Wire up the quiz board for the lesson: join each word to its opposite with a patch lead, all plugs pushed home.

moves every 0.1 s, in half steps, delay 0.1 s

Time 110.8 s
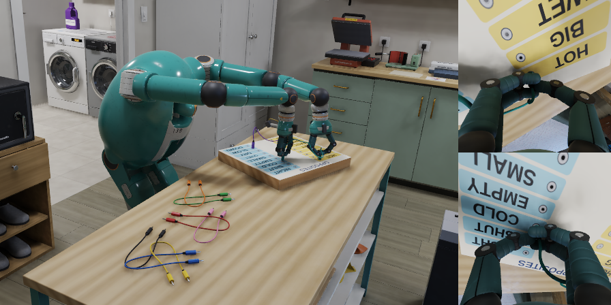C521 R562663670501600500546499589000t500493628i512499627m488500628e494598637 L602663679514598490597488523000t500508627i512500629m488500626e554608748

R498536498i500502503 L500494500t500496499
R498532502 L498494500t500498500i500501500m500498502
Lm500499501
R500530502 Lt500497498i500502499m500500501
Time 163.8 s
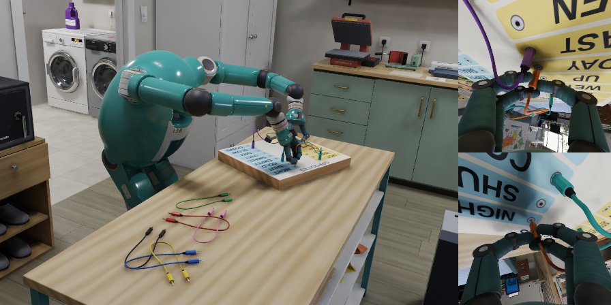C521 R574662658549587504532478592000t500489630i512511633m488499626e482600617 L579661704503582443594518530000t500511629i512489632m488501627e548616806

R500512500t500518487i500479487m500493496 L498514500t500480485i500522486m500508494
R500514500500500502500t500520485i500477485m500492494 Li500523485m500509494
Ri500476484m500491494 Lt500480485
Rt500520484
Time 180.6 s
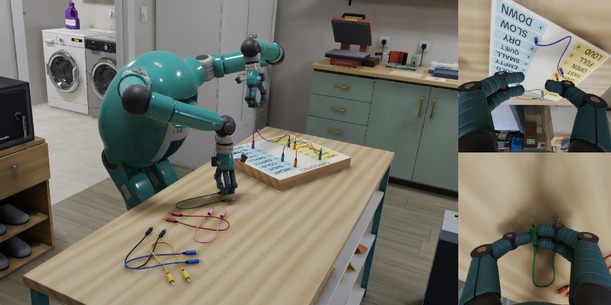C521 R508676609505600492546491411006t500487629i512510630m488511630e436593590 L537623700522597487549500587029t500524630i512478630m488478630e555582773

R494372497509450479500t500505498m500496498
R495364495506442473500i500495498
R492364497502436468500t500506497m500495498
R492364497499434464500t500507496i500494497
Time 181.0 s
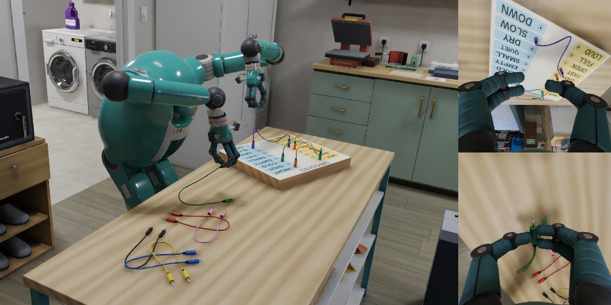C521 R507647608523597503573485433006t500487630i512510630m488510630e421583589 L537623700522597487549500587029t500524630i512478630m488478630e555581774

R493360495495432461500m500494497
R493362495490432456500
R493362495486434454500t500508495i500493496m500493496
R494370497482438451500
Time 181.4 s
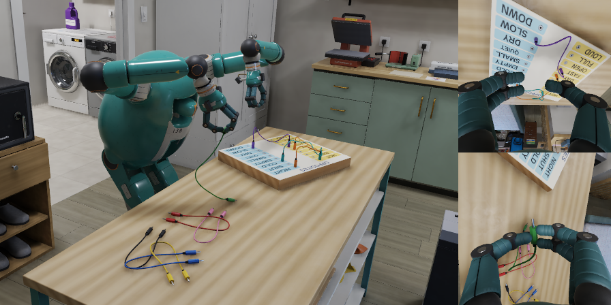C521 R506616608546587517588458476006t500487630i512510631m488510630e405578592 L537623700522597487549500587029t500524630i512478630m488478630e555581774

R500376502478442451500t500510495i500492496
R512384520476448450500
R523394539476456452500t500511493i500491495m500492495
R535410557477464459500
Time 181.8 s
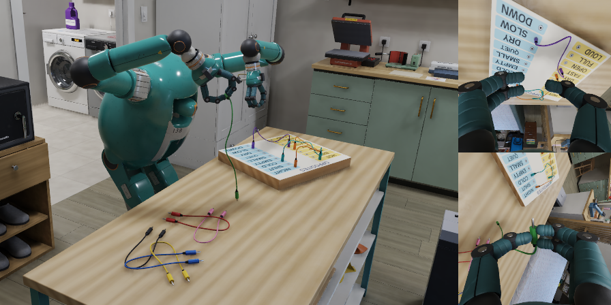C521 R506589609566570529567428519006t500487630i512510631m488510630e399576594 L537622700522597487549500587029t500524630i512478630m488478630e555581774

R543426570479470463500e531490496
R550448581486478472500t500512492i500490494m500490494e539484497
R553470586492488483500 L500500498
R558486592495496491500 L496504485
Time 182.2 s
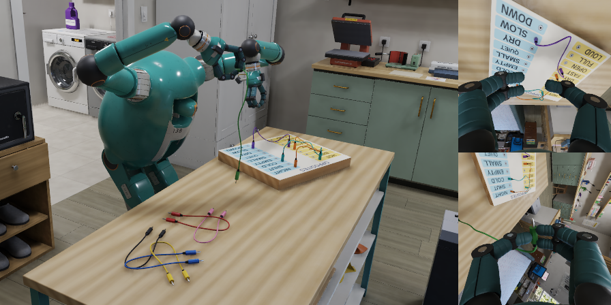C521 R515572624575555536539419543006t500488630i512510631m488510630e405574593 L537623700522597487549500587029t500524630i512478630m488478630e555582773

R560496597t500513491i500489494m500489494 L490512468
R558500596 L482528449498508498500
R553504588t500514490i500488493m500488493 L478546435497514496500
R548512579e569482513 L479558431495520495500
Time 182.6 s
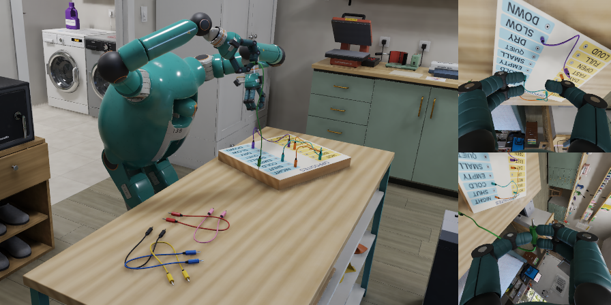C521 R528570645576553536535418546006t500487630i512510631m488510630e422571593 L535625693523596486551500586029t500524630i512478630m488478630e555583767

R545518572t500515489e560482516 L482564435495526495500
R537528559e547490512 L493572445493528493500
R525536542t500516488i500487492m500487492 L504578454493528493500
R513540524 L505576458493524493500
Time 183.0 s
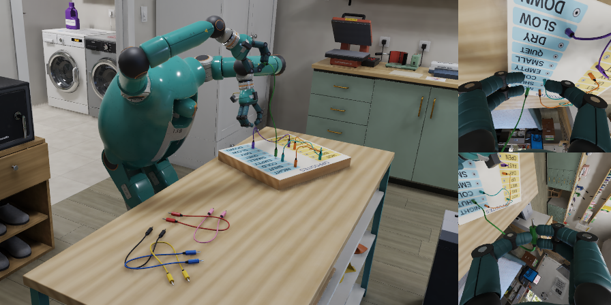C521 R537574660576553536535418546006t500488630i512510631m488510630e435567596 L532639679524595479565501576029t500524630i512478630m488478630e555592756

R505542507 L503572462495518493500
R500538500 L498552471497512496500e498526486
R498532498 L494532483498508498500
R500520500 L497514492
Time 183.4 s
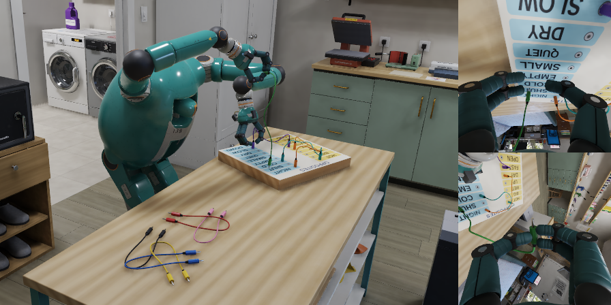C521 R539583663576553536535418546006t500488630i512510631m488510630e437569596 L533654671524593473575500566029t500524630i512478630m488478630e555601752

R500512500
L500500500
hold
hold
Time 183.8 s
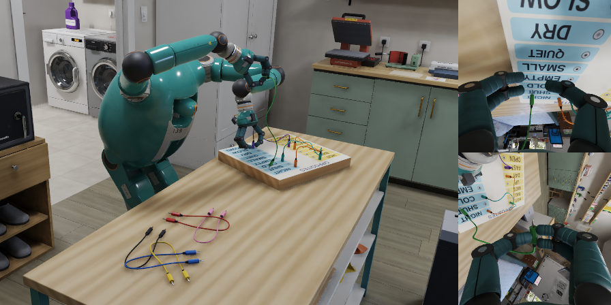C521 R539586663577553536535418546006t500488630i512510631m488510630e437570596 L532656670524593472576500565029t500524630i512478630m488478630e555601751

hold
hold
hold
hold
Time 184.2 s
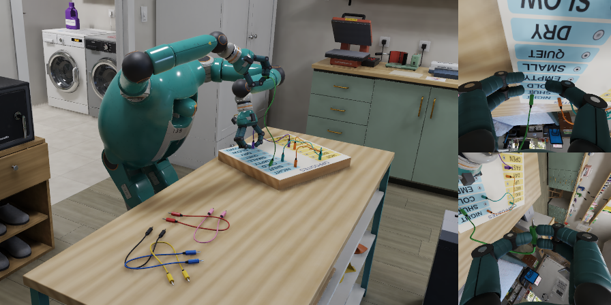C521 R539586663576553536535418546006t500488630i512510631m488510630e437570596 L532656670524593472576500565029t500524630i512478630m488478630e555601751

L512504485504500503500
L527508467508498503500
L539514451509498505500
L546516444511500506500
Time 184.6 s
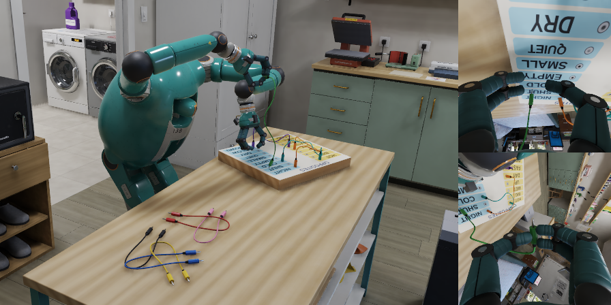C521 R539586663577553536535418546006t500488630i512510631m488510630e437570596 L535657667523594475576499565029t500524630i512478630m488478630e554602748

L546516442511500506500
L544514445512498504500
L538510455
L531508462502500500500
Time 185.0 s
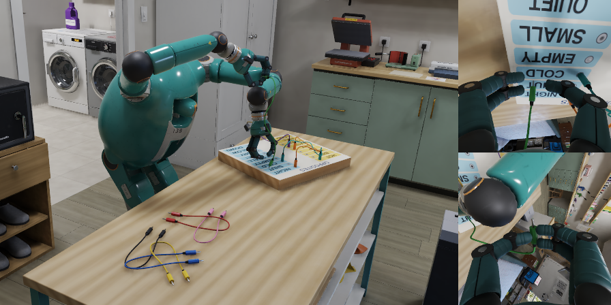C521 R539586663576553536535418546006t500488630i512510631m488510630e437570596 L545660654519597483575497566029t500524630i512478630m488478630e550603737

L526506469
L521504477
L512502487
hold
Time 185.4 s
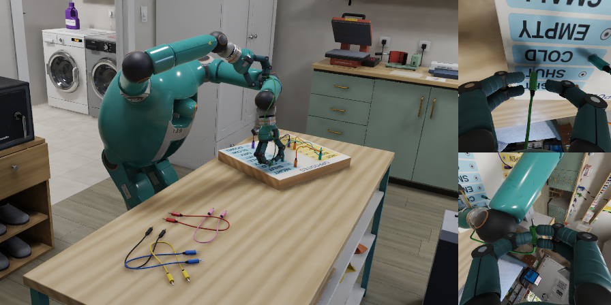C521 R539586663576553536535418546006t500488630i512510631m488510630e437570596 L550661648518597485575496566029t500524630i512478630m488478630e547604731

L500500498
L500500500
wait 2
Lt500494499i500504500m500504500
L498500500t500493499m500505500
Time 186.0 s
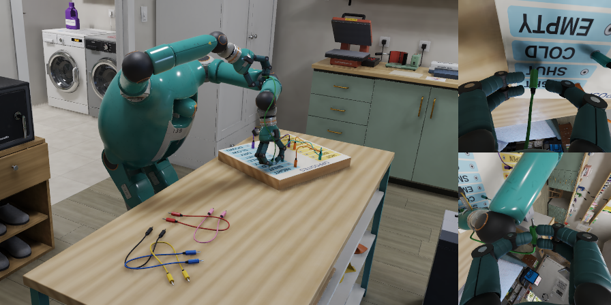C521 R539586663576553536535418546006t500488630i512510631m488510630e437570596 L551662647519597484575496566029t500524630i512478630m488478630e547604730

Lt500494500i500505500
Li500505500m500505500
Li500505500m500505500
Lt500498500i500505500m500505500
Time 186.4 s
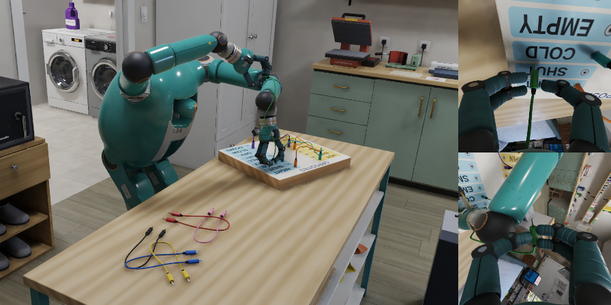C521 R539586663576553536535418546006t500488630i512510631m488510630e437570596 L551662647519597484575496566018t500517629i512483630m488482630e547604730

Lt500497500i500505500m500505500
Lt500496500i500505500m500505500
Lt500496500i500505500m500505500
Lt500496500i500505500m500505500
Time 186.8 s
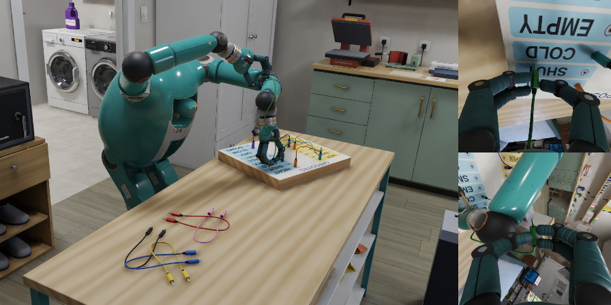C521 R539586663576553536535418546006t500488630i512510631m488510630e437570596 L551662647519597484575496566010t500515630i512488630m488488630e547604730

Lt500501500i500499500m500505500
Lm500505500
Lt500498498i500502498m500500499
Lt500495497i500505498m500501498
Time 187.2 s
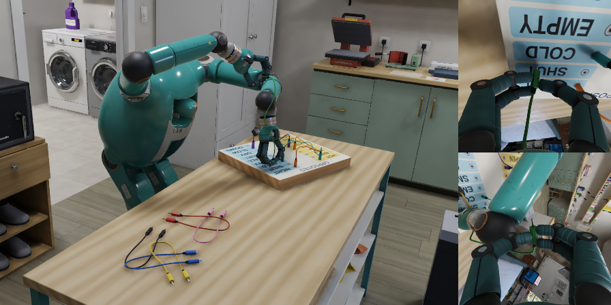C521 R539586663576553536535418546006t500488630i512510631m488510630e437570596 L551662647519597484575496566006t500514630i512489631m488493631e547604730

hold
Lt500497499
hold
hold
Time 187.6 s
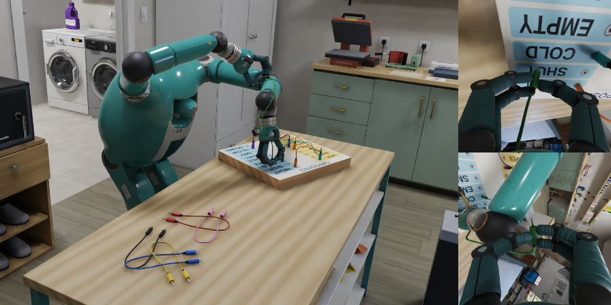C521 R539586663576553536535418546006t500488630i512510631m488510630e437570596 L551662647519597484575496566004t500512629i512490631m488494629e547604730

R497500490 L493486507497500504500t500496499i500505498
R493498475 L482472518495502507500t500496498m500501500e515484526
R488490456 L463468539490502513500i500506497m500502500e527486554
R482484439 L448464560485502518500t500496498i500507497
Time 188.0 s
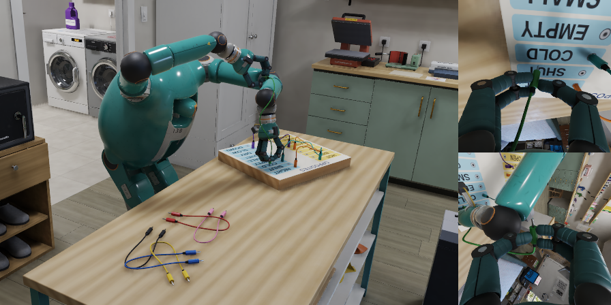C521 R539586662576553536535418546006t500488630i512510631m488510630e435571595 L550660648517597483575498566004t500512629i512490631m488494629e548603733

R478478420 L457446565481504524500t500495497m500502499
R474474408 L477422555478504527500i500508496m500502499
R471472395e440506494 L502404534476504531500t500494497
R469476387 L520398515475506533500
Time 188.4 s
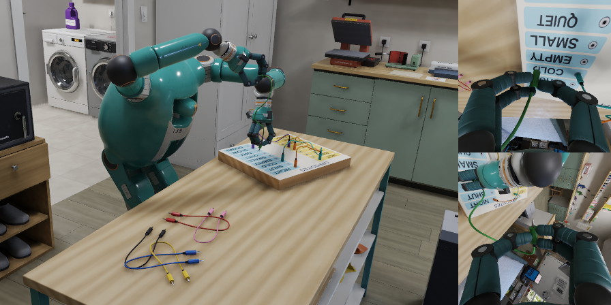C521 R534581644577553536535418545006t500488630i512510631m488510630e424574592 L540647661501595469576520562003t500512629i512490631m488495629e555602751

R465488384 L534398500475506535500i500509495m500502499
R463508386 L540400491475504533500
R464542408 L543400483474504531500
R470576440498500502500 L541404477476504527500t500495497i500507496m500500501
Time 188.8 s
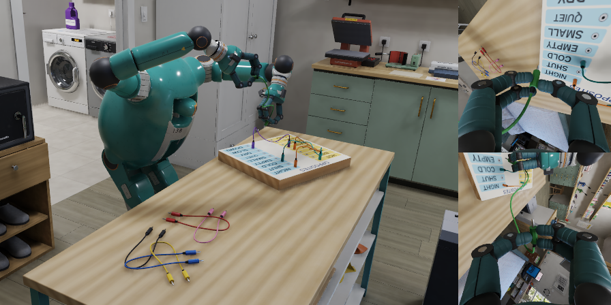C521 R526579620577553537535418545006t500488630i512510631m488510630e412576592 L546624662477585452569549553002t500512630i512490631m488496629e557600760

R484600484487504508500 L534414470481504524500e494480471
R499606520476508515500 L525424467484504518500t500496498
R510602546465512522500 L512446469488502513500m500500499
R517590555456516525500e559496494 L497466473493500507500
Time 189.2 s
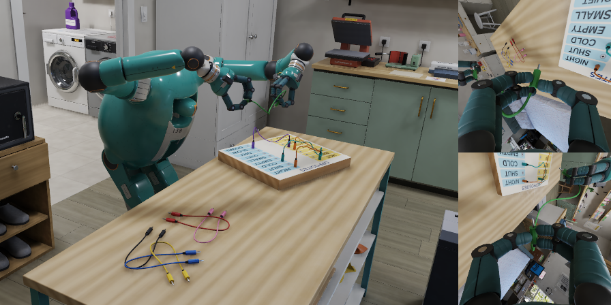C521 R522595613575558532539422550006t500488630i512510631m488510630e406579592 L552607656462572442561567543002t500512630i512490631m488495630e555596754

R523578555452518526500i500487493e591490496 L492482483
R525574558448520525500 L495492493498498502500
R531572559448520525500
R535570559450520524500
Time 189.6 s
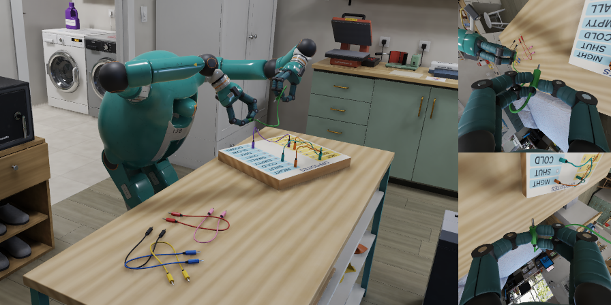C521 R526617626563578496560455567005t500488630i512510631m488510630e424578591 L552599652458567439558572539002t500512630i512490631m488495629e554595750

R538572562451520522500
R542576564455518520500e671508579
R548578567466512516500e646518586 Le500502498
R550578563479506509500e616534582 L500500500
